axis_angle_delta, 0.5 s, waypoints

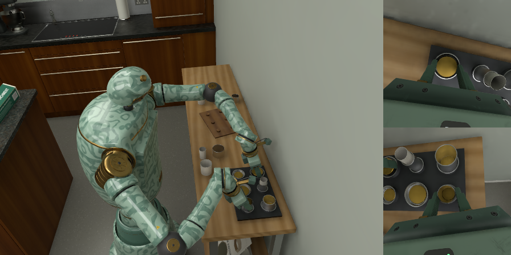R 538 -146 51, 47 18 -86, 35 -94 0, 39. L 594 51 36, 30 6 -95, 18 -98 0, 47. Base. Camera 453 -898 1028, -12 78 -62, 99 10 -6

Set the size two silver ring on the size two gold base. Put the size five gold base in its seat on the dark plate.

right position: 0.1 0.0 -0.1; rotation: 0.97 0.26 -0.03 0.5; gripper: 7.6
left position: 0.0 0.0 0.0; gripper: 5.9
